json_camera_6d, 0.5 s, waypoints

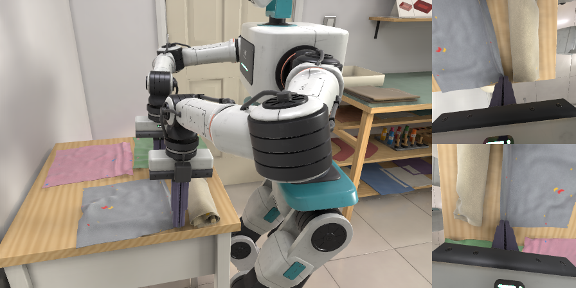R -161 83 905, -7 92 39, -97 2 -23, 2. L -85 170 714, -8 91 40, 97 -2 23, 2. Base. Camera 1270, 0 -91 -41
{"right": {"position": [-0.161, 0.083, 0.905], "rotation": [0.224, 0.396, -0.890, -0.972, 0.022, -0.235], "gripper": 0.002}, "left": {"position": [-0.085, 0.170, 0.714], "rotation": [-0.221, -0.405, 0.887, 0.972, -0.017, 0.234], "gripper": 0.002}, "base": [0.000, 0.000, 0.000]}

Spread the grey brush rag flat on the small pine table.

{"right": {"position": [-0.159, 0.087, 0.908], "rotation": [0.224, 0.400, -0.889, -0.972, 0.024, -0.234], "gripper": 0.000}, "left": {"position": [-0.082, 0.175, 0.715], "rotation": [-0.221, -0.402, 0.888, 0.972, -0.020, 0.233], "gripper": 0.000}, "base": [0.000, 0.000, 0.000]}
